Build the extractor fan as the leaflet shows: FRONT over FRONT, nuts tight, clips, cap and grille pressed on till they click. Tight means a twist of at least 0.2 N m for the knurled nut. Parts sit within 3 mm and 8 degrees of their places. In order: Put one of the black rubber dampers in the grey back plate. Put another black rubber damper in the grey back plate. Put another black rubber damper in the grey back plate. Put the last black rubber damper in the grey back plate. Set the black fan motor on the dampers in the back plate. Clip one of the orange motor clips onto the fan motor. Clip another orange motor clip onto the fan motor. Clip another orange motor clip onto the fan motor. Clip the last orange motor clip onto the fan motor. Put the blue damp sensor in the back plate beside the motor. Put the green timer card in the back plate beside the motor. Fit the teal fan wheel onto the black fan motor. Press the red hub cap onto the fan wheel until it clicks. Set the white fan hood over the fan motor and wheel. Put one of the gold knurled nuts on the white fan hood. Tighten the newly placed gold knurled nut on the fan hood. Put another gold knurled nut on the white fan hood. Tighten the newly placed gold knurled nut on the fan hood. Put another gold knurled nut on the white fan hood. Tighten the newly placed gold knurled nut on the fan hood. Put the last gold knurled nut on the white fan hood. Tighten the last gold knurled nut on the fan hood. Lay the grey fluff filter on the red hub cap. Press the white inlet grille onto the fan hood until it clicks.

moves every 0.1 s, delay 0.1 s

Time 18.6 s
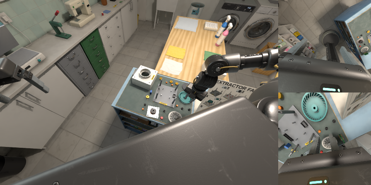C558 R585658325500600500573500432030e636555313 L404579294500600500595500532110e362503249 E480558

R501548495
R500540498
R500529500
R500520500
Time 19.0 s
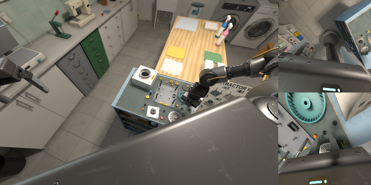C558 R585675323501600500574499433030e632564316 L404578294500600500595500532110e362503249 E480558

R500511500
R500506500
hold
R500501500
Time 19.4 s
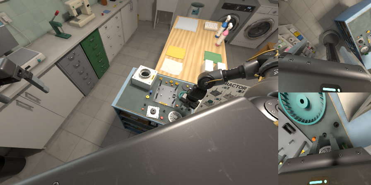C558 R585680323501600500574500433030e631567318 L404578294500600500595500532110e362503249 E480558

hold
hold
R499503500
R499507499
R499511500
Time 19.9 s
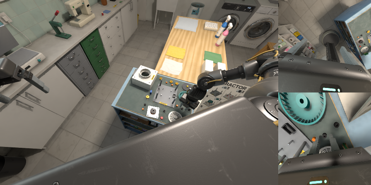C558 R585680323500600500574500433030e631568318 L404578294500600500595500532110e362503249 E480558

R499511500500501501500
R499510500
R500508500e500507498
Re500507497
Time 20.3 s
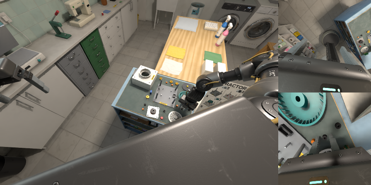C558 R585684323500600500573500432030e629570318 L404578294500600500595500532110e363503249 E480558

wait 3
R500500500
R500500500500500500470
hold
hold
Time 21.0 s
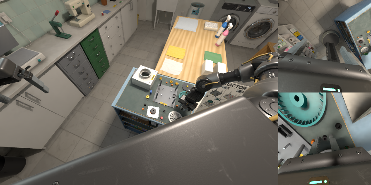C558 R585685323500600500573500432030e630572318 L404578294500600500595500532110e363503249 E480558

hold
hold
hold
R500498500
R500493500
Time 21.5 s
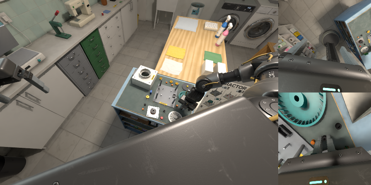C558 R585685323500600500573500432015e630572318 L404578294500600500595500532110e362503249 E480558

R499487503500502500500
R497482508500506500500
R493479515500512500500
R490477523500518500500
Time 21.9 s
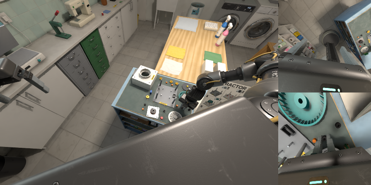C558 R585681324500600500571500430015e631569317 L404578294500600500595500532110e362503249 E480558

R486478531500524500500
R484482538500530499500
R482488543500534499500e479494523
R482493546500535500500
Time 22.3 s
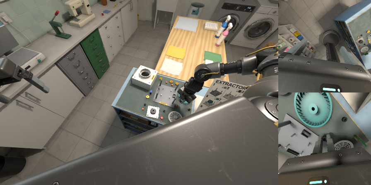C558 R580673335500600500548500412015e628567321 L404578294500600500595500532110e362503249 E480558

R482498545500534500500
R483502542500532500500
R485504536500528500500
R488505529500523500500
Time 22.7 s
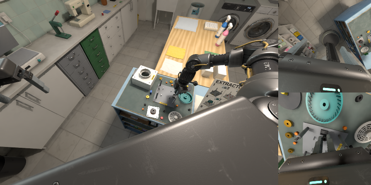C558 R574672352500600500505500400015e619567330 L404579294500600500595500532110e363503249 E480558

R491505521500517500500
R495505514501512500500
R497504508501507500500
hold
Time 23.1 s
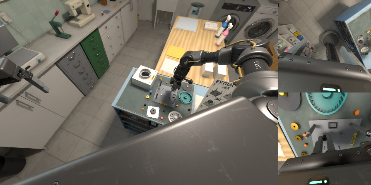C558 R570674361500600500480500402015e612569334 L404579294500600500595500532110e363503249 E480558

hold
R500500500
hold
hold
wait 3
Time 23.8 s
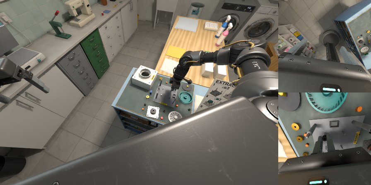C558 R570674362500600500478500402015e612570334 L404579294500600500595500532110e363503249 E480558

R501503499
R501505498
R501506498
R501505499
R500505500
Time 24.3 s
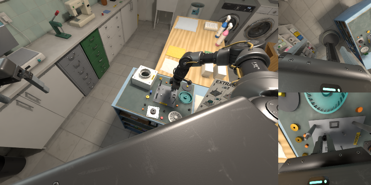C558 R570676362500600500478500402015e612571334 L404579294500600500595500532110e363503249 E480558

R499505500
R498504500
hold
R500502500
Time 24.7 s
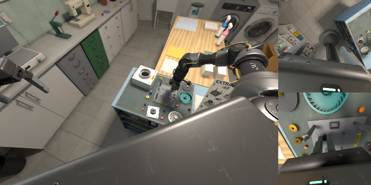C558 R570678362500600500478500402015e611572334 L404579294500600500595500532110e362503249 E480558

R501502500
hold
hold
hold
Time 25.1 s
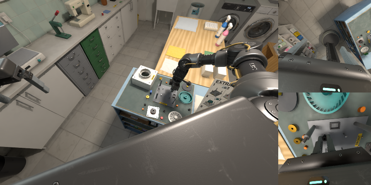C558 R570679362500600500478500402015e611572334 L404579294500600500595500532110e362503249 E480558

R500504500
R500508500
R500511500
R500511500
R500509500
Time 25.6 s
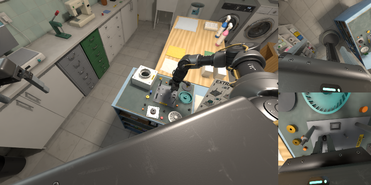C558 R570681362500600500478500402015e610574334 L404579294500600500595500532110e363503249 E480558

R500506500
hold
hold
hold
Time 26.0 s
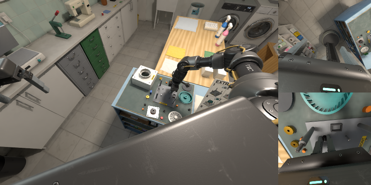C558 R570683362500600501478501402015e609575334 L404579294500600500595500532110e363503249 E480558

R500501499500500500515
hold
hold
hold
R500498500e499495502
